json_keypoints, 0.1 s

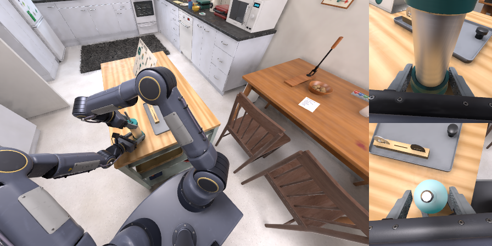R 512 -78 153, 4 -50 -87, -100 -9 0, 68. L 511 -76 28, 39 -83 -41, -91 -42 0, 65. Base. Camera 30 -47 680, 45 -38 -81, -64 -77 0
{"right": {"points": [507.3, -18.4, 256.6, 556.0, -74.4, 152.6, 468.4, -82.2, 153.0]}, "left": {"points": [464.4, 22.8, 76.7, 472.8, -94.4, 27.8, 549.6, -58.4, 28.2]}, "base": [0.0, 0.0, 0.000]}

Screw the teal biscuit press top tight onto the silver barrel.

{"right": {"points": [506.5, -19.0, 256.5, 558.8, -74.0, 152.4, 465.4, -83.7, 152.9]}, "left": {"points": [464.4, 23.0, 76.8, 477.1, -92.3, 28.0, 545.3, -60.3, 28.4]}}
